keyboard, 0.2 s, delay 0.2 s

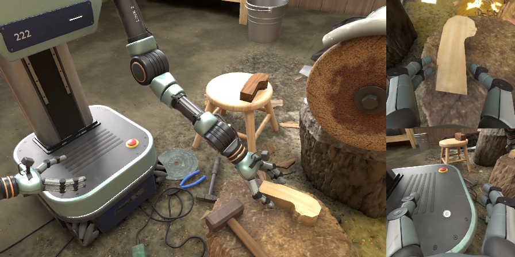R -410 630 578, 69 34 64, 67 0 -74, 122, tips 0 -70 145, 12 69 147, -12 69 147. L 208 691 520, 67 64 -37, -48 0 -88, 73, tips 0 48 146, 12 -43 146, -12 -43 146. Camera 950, -3 64 77, 100 5 0

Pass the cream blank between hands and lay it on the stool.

L> x12 thumb 0 -3 0 index 0 3 0 middle 0 3 0
